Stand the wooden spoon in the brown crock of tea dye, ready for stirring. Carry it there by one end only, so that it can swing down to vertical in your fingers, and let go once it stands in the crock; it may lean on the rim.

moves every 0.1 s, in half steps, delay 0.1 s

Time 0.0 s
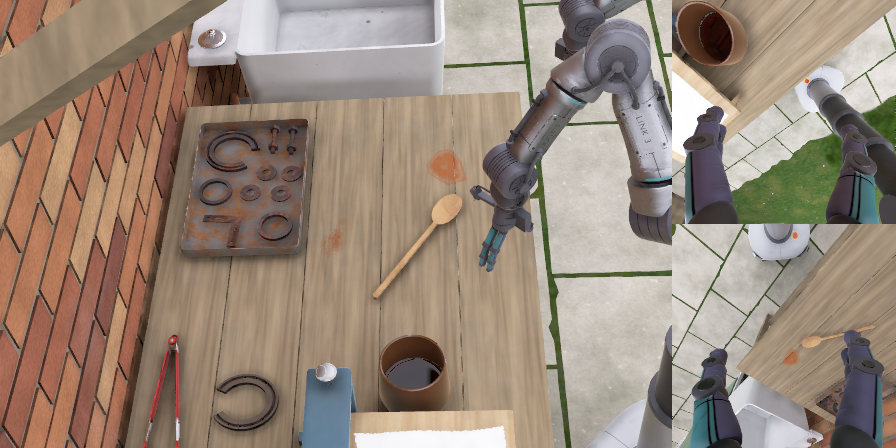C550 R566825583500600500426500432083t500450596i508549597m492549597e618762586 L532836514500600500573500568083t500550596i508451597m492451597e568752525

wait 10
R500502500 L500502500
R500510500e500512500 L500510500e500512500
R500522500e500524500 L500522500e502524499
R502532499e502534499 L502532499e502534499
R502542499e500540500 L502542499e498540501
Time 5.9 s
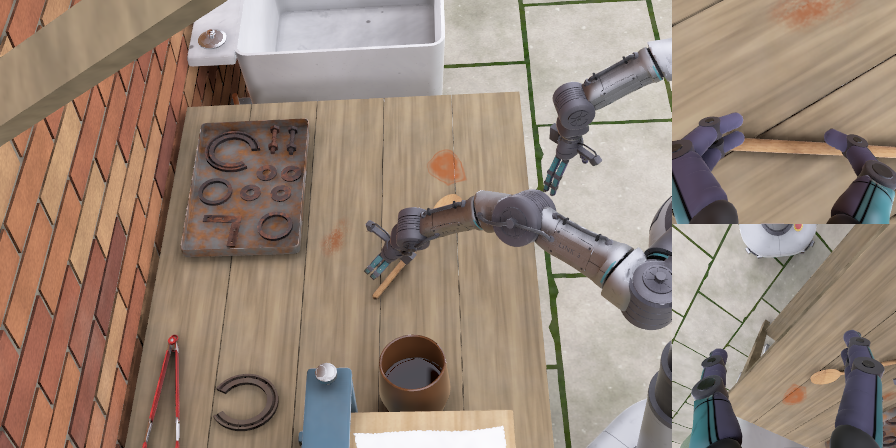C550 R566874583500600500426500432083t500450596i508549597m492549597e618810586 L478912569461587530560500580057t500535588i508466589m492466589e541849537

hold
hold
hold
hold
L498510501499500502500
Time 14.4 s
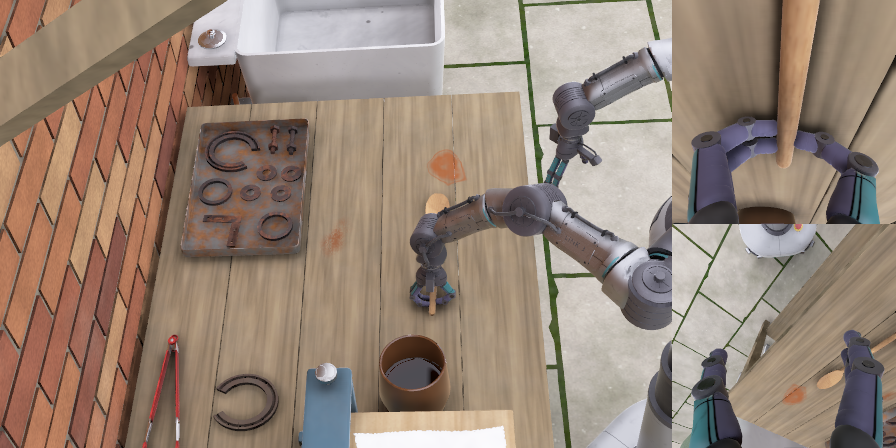C550 R566874583500600500426500432083t500450596i508549597m492549597e618810586 L501923550497598482599500488008t500511583i508491583m492492584e546849542

hold
L500492500502500499500
L500484500
L500472500504500499500
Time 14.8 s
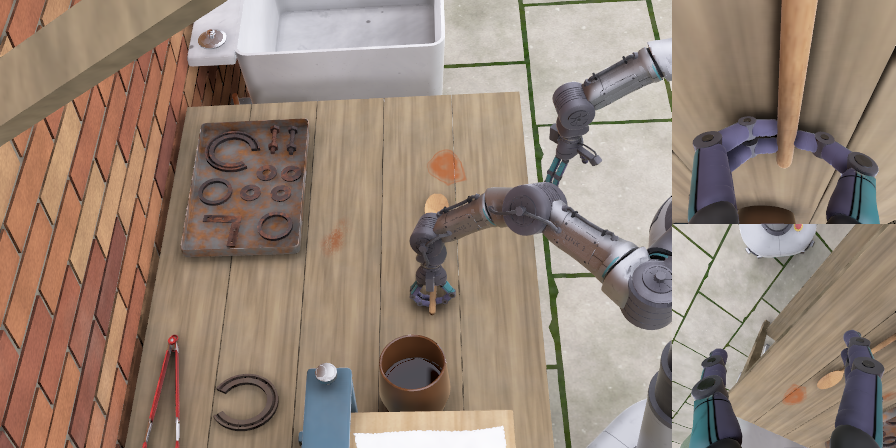C550 R566874583500600500426500432083t500450596i508549597m492549597e618810586 L501922550498599483599500488008t500511583i508492584m492492584e546849542

L502460499504500499500
L499444498506500498500
L499430498508500500500
L499414498510500499500
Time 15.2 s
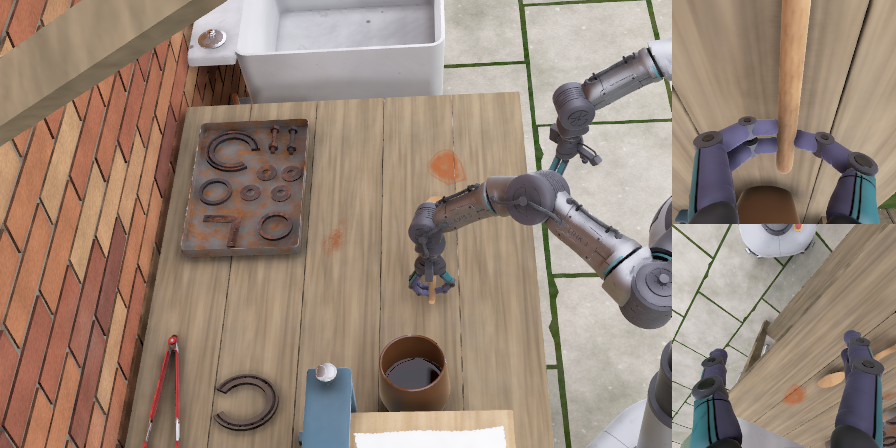C550 R566874583500600500426500432083t500450596i508549597m492549597e618810586 L501912550499599487599500488008t500511583i508491584m492492584e547841542

L499402498510500499500
L499396498510500497500
L499394498510500497500t500495498i500504498m500505498
L499394498512500499500t500496499
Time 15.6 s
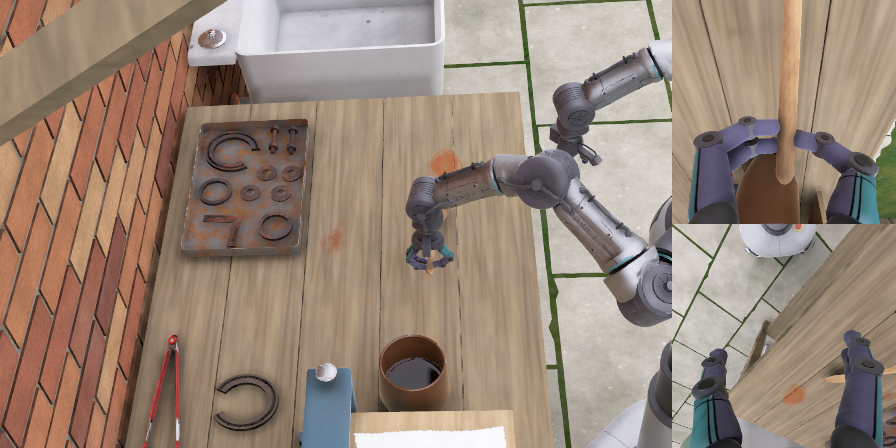C550 R566874583500600500426500432083t500450596i508549597m492549597e618810586 L501890550500600494599500488008t500512584i508492584m492493584e550826539

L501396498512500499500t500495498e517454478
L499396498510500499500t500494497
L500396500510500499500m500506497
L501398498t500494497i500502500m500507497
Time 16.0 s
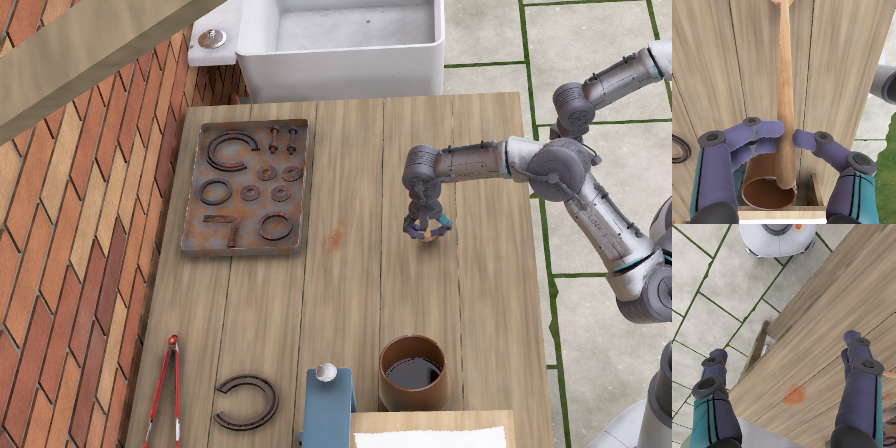C550 R566874583500600500426500432083t500450596i508549597m492549597e618811586 L501870550500600502599500488007t500511584i508494583m492492585e553816533

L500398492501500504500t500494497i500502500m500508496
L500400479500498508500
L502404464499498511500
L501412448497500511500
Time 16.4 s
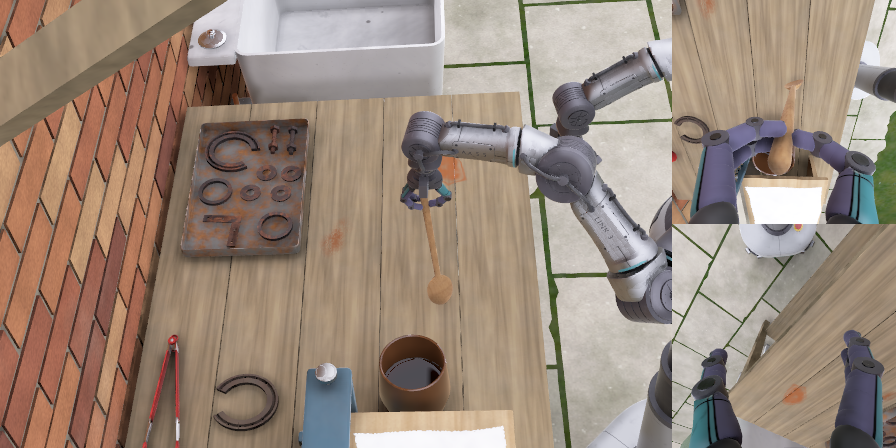C550 R566874583500600500426500432083t500450596i508549597m492549597e618810586 L501848547498600505599503488005t500510584i508496583m492492586e555810528

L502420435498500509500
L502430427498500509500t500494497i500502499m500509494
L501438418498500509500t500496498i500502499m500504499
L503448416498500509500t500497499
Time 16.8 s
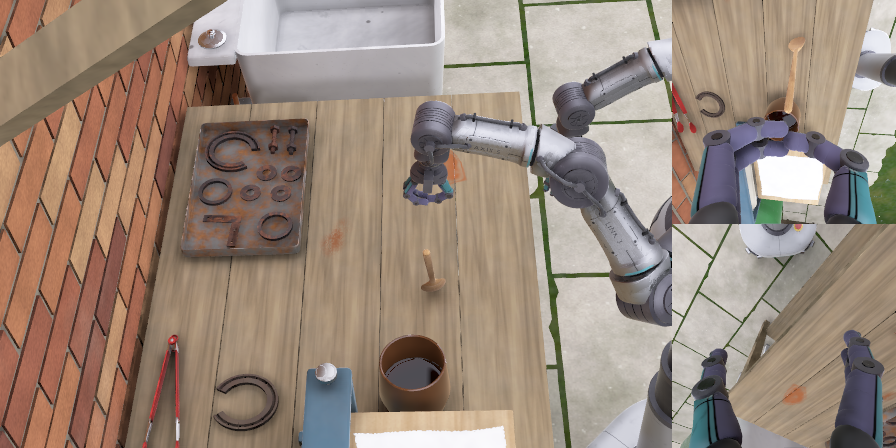C550 R566874583500600500426500432083t500450596i508549597m492549597e618810586 L501829532489599503599511488000t500505582i508497583m492499581e557803520

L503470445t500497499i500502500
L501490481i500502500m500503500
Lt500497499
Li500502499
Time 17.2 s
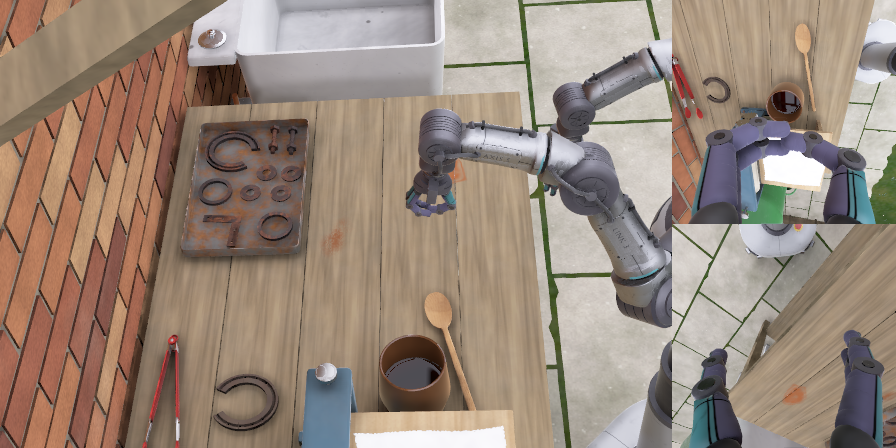C550 R566874583500600500426500432083t500450596i508549597m492549597e618810586 L501823522486599503598514488000t500504582i508498583m492500583e559800514

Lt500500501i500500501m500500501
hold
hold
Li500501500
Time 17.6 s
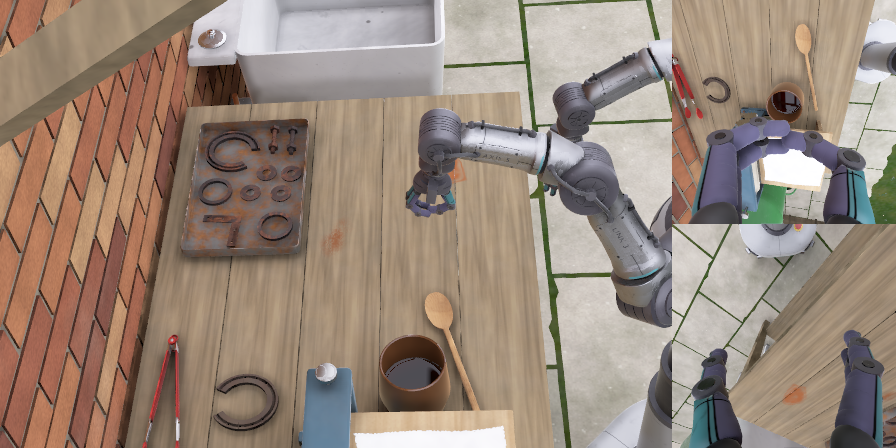C550 R566874583500600500426500432083t500450596i508549597m492549597e618810586 L501823522486599503598514488000t500504583i508498584m492500584e559800514

L501506502i500500501
L502524508498496499500t500508504i500491504m500491504
L505546517495490497500t500523507i500477506m500476506
L505572530494486495500t500529505i500471504m500471505
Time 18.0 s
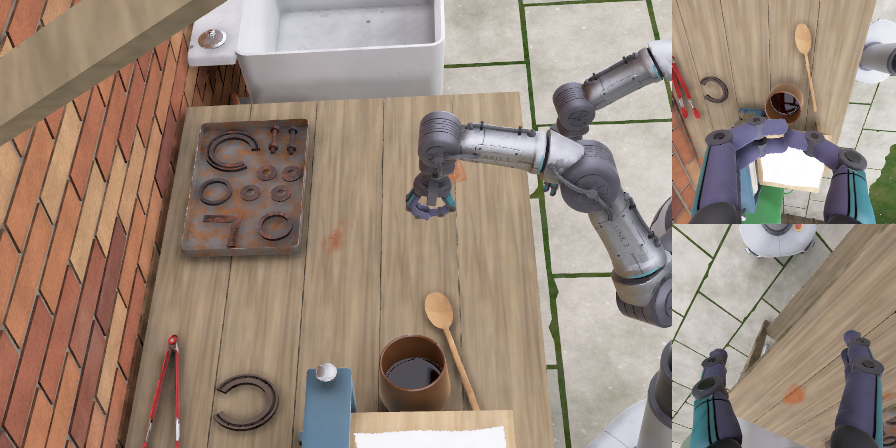C550 R566874583500600500426500432083t500450596i508549597m492549597e618810586 L501826523487599502599513489000t500505584i508497585m492498585e560800515

L506590536494486493500i500475502m500474502
L506596534494486495500
L506598534494486495500i500493499m500492499
L505600532494486495500
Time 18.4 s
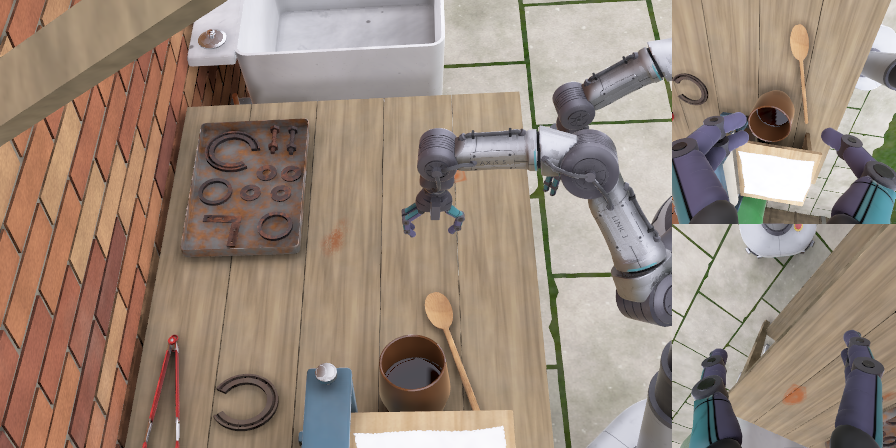C550 R566874583500600500426500432083t500450596i508549597m492549597e618810586 L503847531491599496600509501054t500533589i508468590m492468590e562802523

L505600530494488495500
L504600528496488495500
L505600524496488495500e482544539
L504600522496488495500
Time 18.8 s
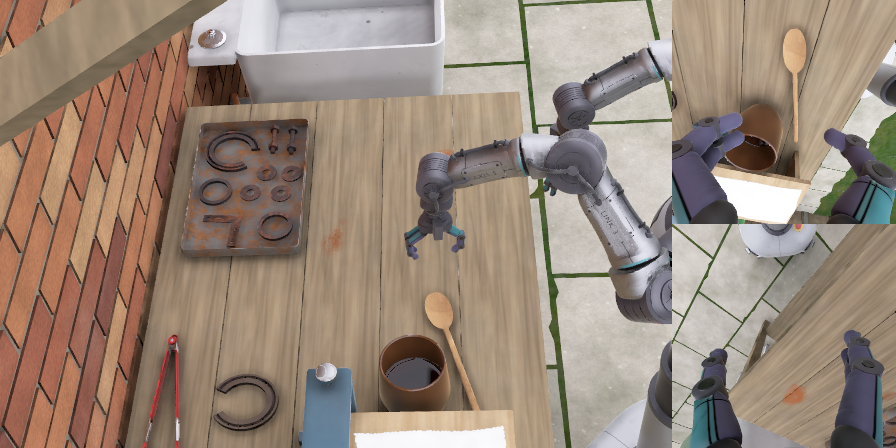C550 R566874583500600500426500432083t500450596i508549597m492549597e618810586 L504869537496600491599505510057t500535589i508466589m492466590e559809531

L504600520496488495500
L503602518497490497500
L502602514497490497500
L501602510496490495500
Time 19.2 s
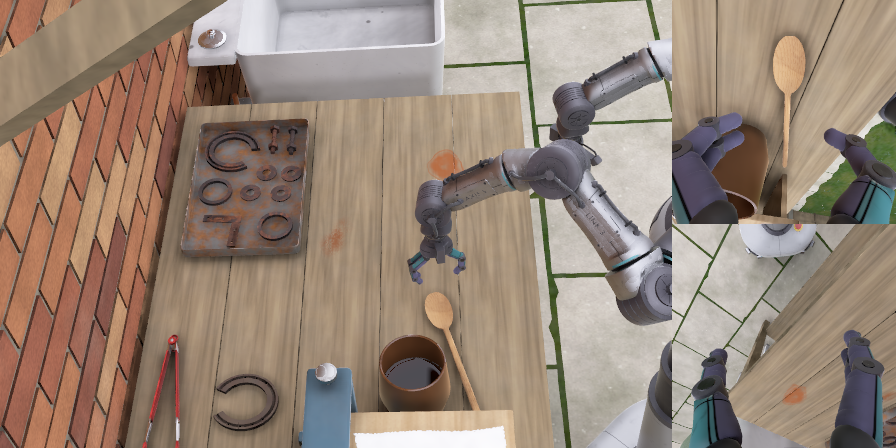C550 R566874583500600500426500432083t500450596i508549597m492549597e618810586 L504891541500599488598502518057t500535589i508466589m492466590e554821538

L500598508497492497500
L502582506499496498500
L501562502
L501544502
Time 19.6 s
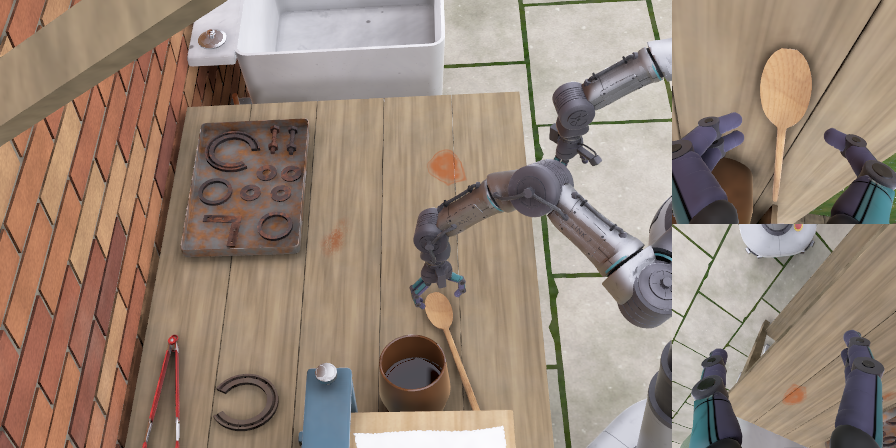C550 R566874583500600500426500432083t500450596i508549597m492549597e618810586 L505911543503599486597500523057t500535589i508466589m492466590e548834541

L500528500500498500500
hold
hold
hold
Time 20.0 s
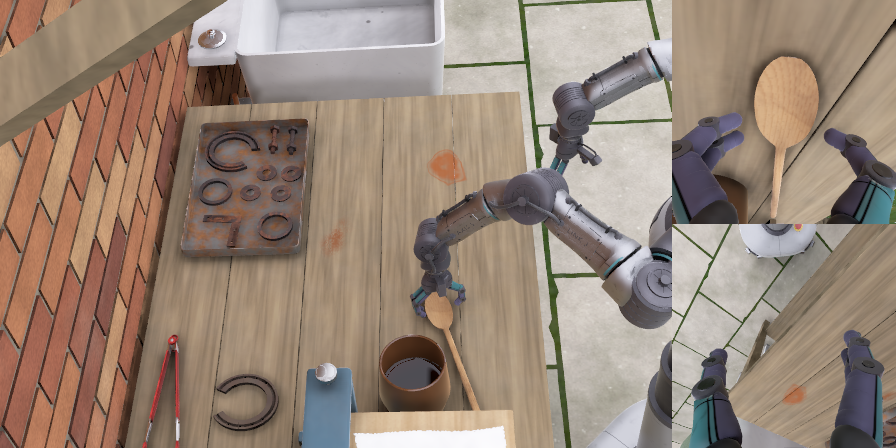C550 R566874583500600500426500432083t500450596i508549597m492549597e618810586 L505916543503599486597500524057t500535589i508466589m492466590e546839541

L502500499
L500502500
L501512502500502500500
L499520502
L499520502
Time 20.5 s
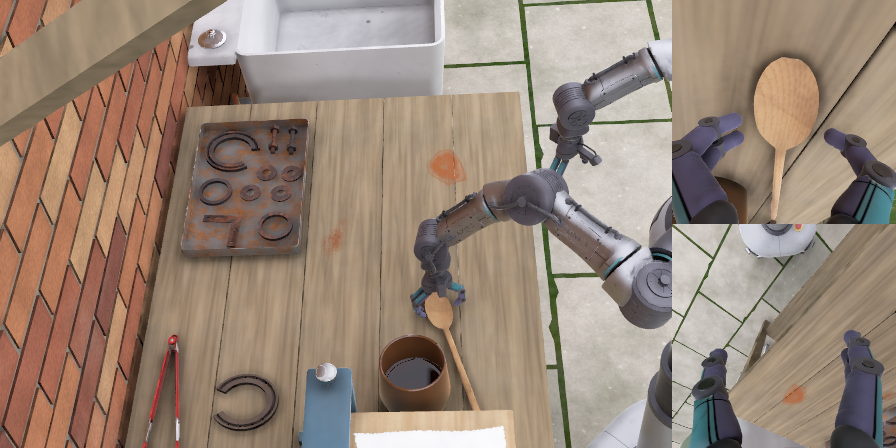C550 R566874583500600500426500432083t500450596i508549597m492549597e618810586 L505917543503599486597500524057t500535589i508466589m492466590e546840541

L501518502t500498497i500503498m500502498
L500512500t500496498i500501500m500501500
L500506500t500495500i500504500m500503500
L502504499t500499499i500502498m500502498
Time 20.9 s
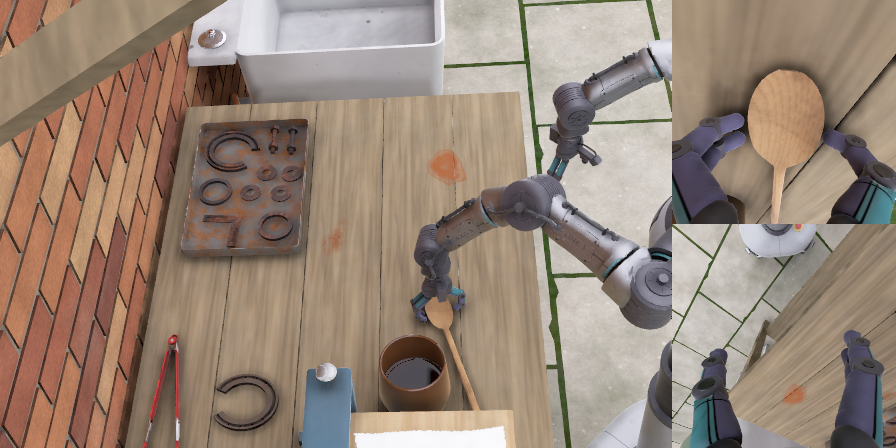C550 R566874583500600500426500432083t500450596i508549597m492549597e618810586 L504921543503599486597500523054t500533587i508468588m492468589e545843541

L502506499t500498497i500505497m500504496
Li500505497
Lt500498498i500505498m500504498
Lt500497499i500504499m500504499
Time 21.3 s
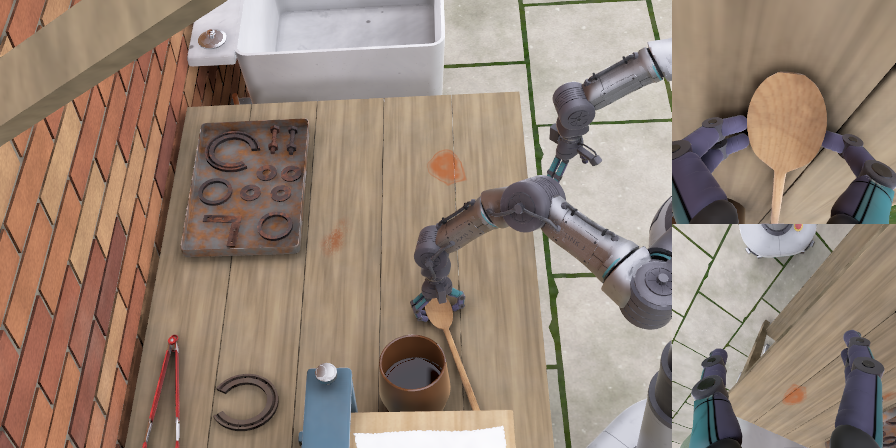C550 R566874583500600500426500432083t500450596i508549597m492549597e618810586 L504922543503599486597500523047t500530585i508472586m492471586e545843541

Lt500493500i500505500m500505500
L500500500i500505500
Li500505500m500505500
Li500505500m500505500
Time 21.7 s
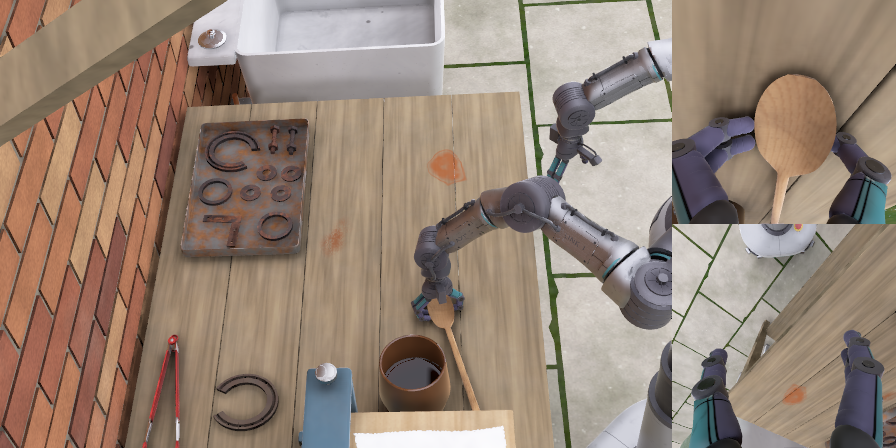C550 R566874583500600500426500432083t500450596i508549597m492549597e618810586 L504922543503599486597500523038t500525584i508476585m492476585e545844541

Li500505500m500505500
Lt500498500i500505500m500506500
Lt500497500i500505500m500506500
Lt500497500i500505500m500506500
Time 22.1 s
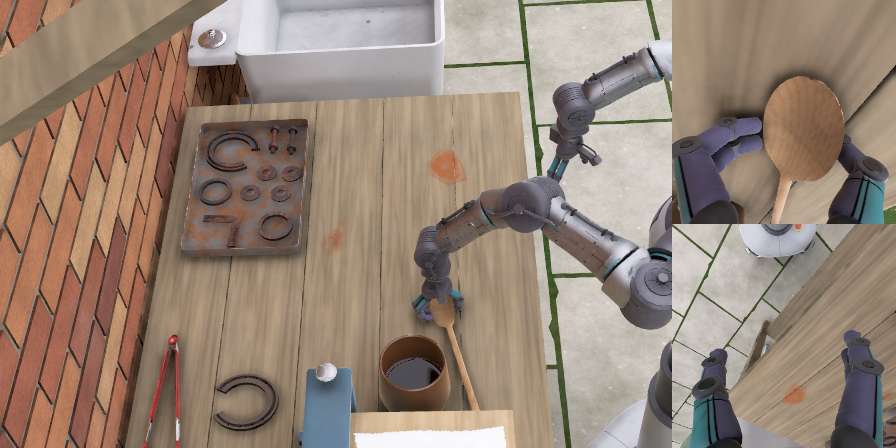C550 R566874583500600500426500432083t500450596i508549597m492549597e618810586 L504922543503599486597500523030t500522585i508481585m492481585e545844541

Lt500496499i500505500m500506499
Lt500496499i500505500m500506499
Lt500496500i500505500m500506500
Lt500496500i500505500m500505500
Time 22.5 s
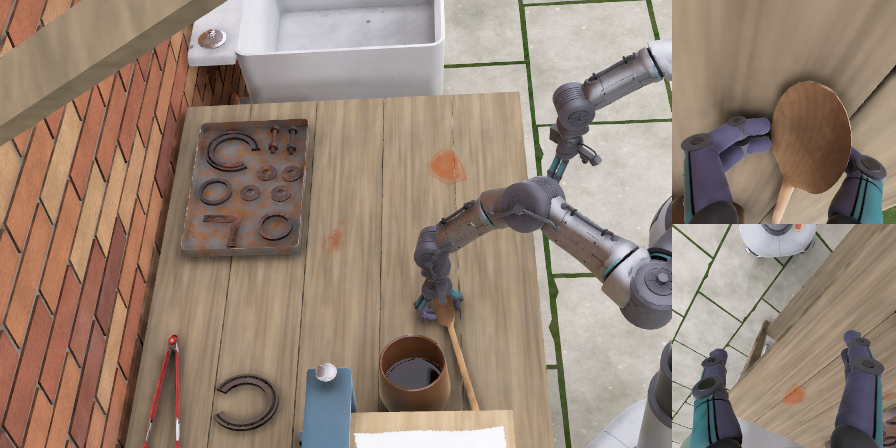C550 R566874583500600500426500432083t500450596i508549597m492549597e618810586 L504922543503599486597500523020t500518584i508486585m492488585e545844541

L499500498500498500500t500501500i500505500m500500499
Li500505499m500499499
Lt500498499i500501499m500502499
Lt500494498i500501499m500504499
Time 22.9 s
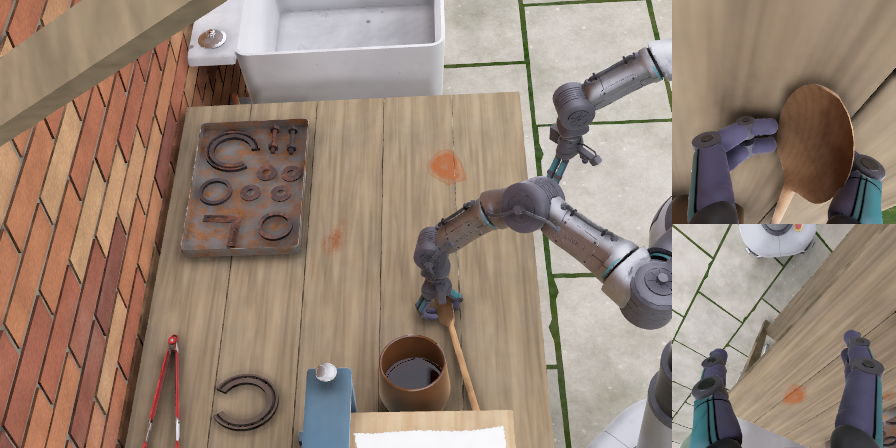C550 R566874583500600500426500432083t500450596i508549597m492549597e618810586 L504922543503599486597500524016t500518585i508491585m492490585e545844541

Lt500492496i500503498m500506498
Lt500494497
Lt500496499i500504499m500504499
L503498503500502500500m500503499
